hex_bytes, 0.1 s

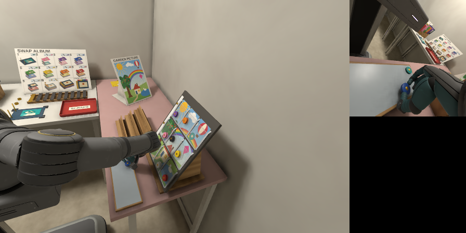R -141 590 476, -1 100 1, -85 -2 52, 12, tips 14 21 90, 15 54 91, 6 37 58. Base. Camera 611, 6 56 83, 99 -11 0

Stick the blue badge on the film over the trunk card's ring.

7E77EC7958487977FEE4A80181B7FA800800800800800800800800800
